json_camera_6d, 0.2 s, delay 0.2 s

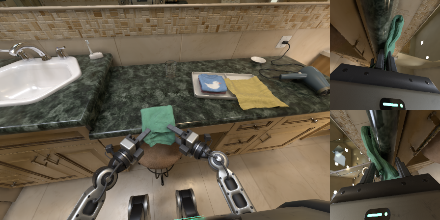R 25 96 503, -74 -39 55, 11 73 67, 56. L -74 96 486, 52 -53 67, 8 -75 -66, 7. Base. Head -6 48. Camera 432, 0 -67 -74
{"right": {"position": [0.025, 0.096, 0.503], "rotation": [0.661, -0.559, 0.500, 0.112, 0.732, 0.672], "gripper": 0.056}, "left": {"position": [-0.074, 0.096, 0.486], "rotation": [-0.849, -0.394, 0.353, 0.075, -0.751, -0.656], "gripper": 0.007}, "base": [0.000, 0.000, 0.000], "head": [-0.104, 0.836]}

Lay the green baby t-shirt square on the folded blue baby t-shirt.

{"right": {"position": [0.026, 0.091, 0.497], "rotation": [0.662, -0.559, 0.500, 0.112, 0.733, 0.671], "gripper": 0.030}, "left": {"position": [-0.074, 0.097, 0.487], "rotation": [-0.850, -0.393, 0.350, 0.077, -0.751, -0.656], "gripper": 0.006}, "base": [0.000, 0.000, 0.000], "head": [-0.104, 0.836]}
